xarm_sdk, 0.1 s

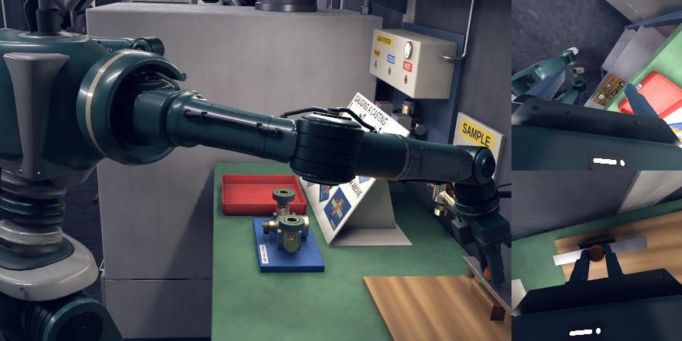R 436 -682 86, 25 -25 -93, -71 -71 0, 28. L 371 170 174, -2 1 -100, 89 -46 -2, 110. Base. Camera -455 -892 545, 72 61 -33, 65 -76 3
right.set_servo_cartesian([436.0, -682.4, 85.9, 180.0, -20.8, -45.1])
right.set_gripper_position(213)
left.set_servo_cartesian([371.0, 169.8, 174.2, -178.8, -0.1, 62.5])
left.set_gripper_position(850)
base.move(0.0, 0.0, 0.0)

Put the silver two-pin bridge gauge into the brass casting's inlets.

right.set_servo_cartesian([411.9, -649.0, 106.4, 180.0, -21.0, -45.1])
right.set_gripper_position(0)
left.set_servo_cartesian([370.4, 170.4, 174.3, -178.8, 0.0, 62.5])
base.move(0.0, 0.1, 0.0)
